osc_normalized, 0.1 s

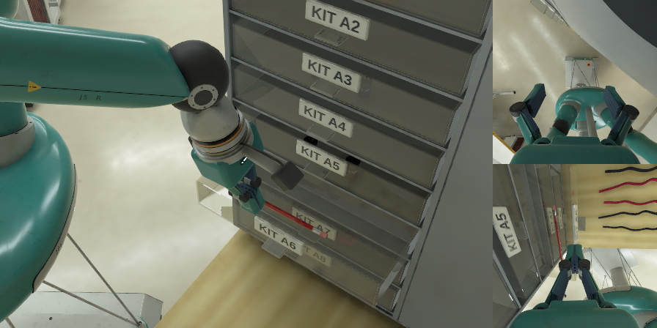R 555 -134 291, 24 13 -96, -56 -79 -25, 0. L 491 124 478, 0 0 -100, 0 -100 0, 96. Camera 572 -626 857, -3 70 -71, 100 3 -1

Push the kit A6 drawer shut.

[-0.003, -0.110, -0.031, 0.065, -0.031, 0.000, 1.00, 0.000, 0.000, 0.000, 0.000, 0.000, 0.000, -1.00]
